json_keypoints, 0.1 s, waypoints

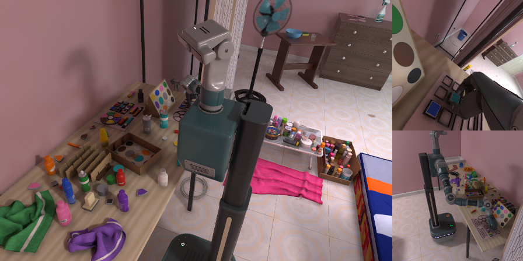R 365 -714 32, 0 0 -100, 3 -100 0, 10, tips 15 30 124, 15 65 125, 7 45 64, -10 43 57, -22 41 52. Base. Camera -129 721 988, 23 -76 -61, -93 -35 9
{"arm": {"points": [365.4, -714.1, 152.5, 364.5, -699.0, 32.5, 365.3, -728.8, 32.4], "thumb": [14.9, 29.9, 123.8], "index": [15.3, 64.7, 124.9], "middle": [6.9, 44.8, 64.2], "ring": [-9.8, 42.7, 57.0], "little": [-21.7, 41.3, 51.7]}, "base": [0.0, 0.0, 0.000]}

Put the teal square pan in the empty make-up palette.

{"arm": {"points": [364.7, -714.5, 150.7, 363.9, -704.2, 30.8, 364.5, -724.2, 30.7], "thumb": [15.6, 35.8, 122.5], "index": [16.1, 58.8, 123.4], "middle": [6.9, 44.9, 65.0], "ring": [-9.9, 42.9, 56.9], "little": [-21.4, 41.3, 51.6]}, "base": [-0.1, 0.0, -0.001]}
